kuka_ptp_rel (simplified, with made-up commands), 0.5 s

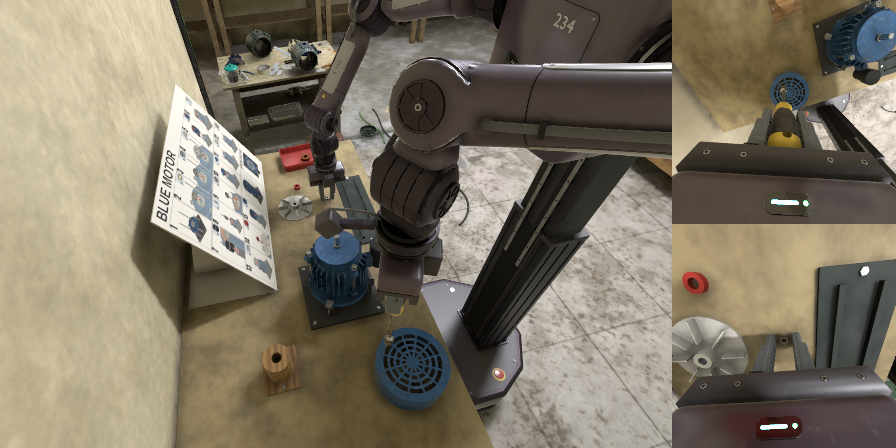R joints 67 49 -122 76 -39 -4 30, 422 -350 13, 1 0 -100, -100 1 -1, 22. L joints 131 49 -131 113 -72 21 123, 447 246 386, -1 -1 -100, -42 -91 1, 32. Torso joints 910. Base. Camera 577 473 821, -14 -65 -75, -97 25 -3

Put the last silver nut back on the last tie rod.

R: PTP_REL {A1 0.06, A2 -0.13, A3 0.02, A4 -0.04, A5 -0.25, A6 0.01, A7 0.11}
R: GRIP(0.1)
L: GRIP(0.0)
